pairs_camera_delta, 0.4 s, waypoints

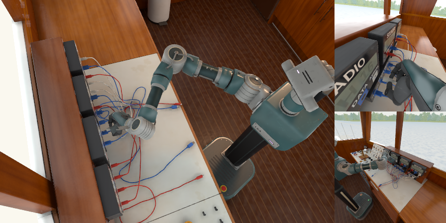R -245 76 1056, -55 53 65, -35 -85 39, 2, tips 18 34 106, 19 57 108, 7 45 62, -10 43 56, -22 42 51. Base. Camera 1985, 8 -46 -89

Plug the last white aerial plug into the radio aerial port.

rotation rx=-0.4 ry=+0.0 rz=+0.3 grip=-2 thumb thumb_x=+1 thumb_y=+4 thumb_z=-2 index index_x=+1 index_y=-5 index_z=-3 middle middle_x=+0 middle_y=-1 middle_z=+1 ring ring_x=+0 ring_y=+0 ring_z=+0 little little_x=+1 little_y=-1 little_z=+1 | base forward=+0 left=+0 turn_left=+0.0
